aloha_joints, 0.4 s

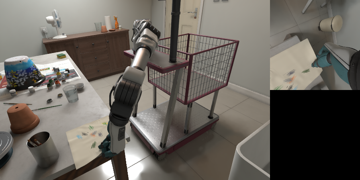R joints -64 83 -40 34 20 51 -61, 844 502 756, 59 -53 -61, -1 75 -66, 0, tips 15 43 126, 16 57 126, 6 44 74, -10 40 66. Camera 904 897 1200, -41 -77 -50, -86 50 -6
[-1.117, 1.449, -0.697, 0.597, 0.356, 0.885, -1.066, 0.00, 0.015, 0.043, 0.126, 0.016, 0.057, 0.126, 0.006, 0.044, 0.074, -0.010, 0.040, 0.066]

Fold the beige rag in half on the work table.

[-1.128, 1.430, -0.692, 0.645, 0.361, 0.844, -1.073, 0.00, 0.016, 0.052, 0.122, 0.018, 0.044, 0.123, 0.006, 0.044, 0.072, -0.010, 0.040, 0.063]
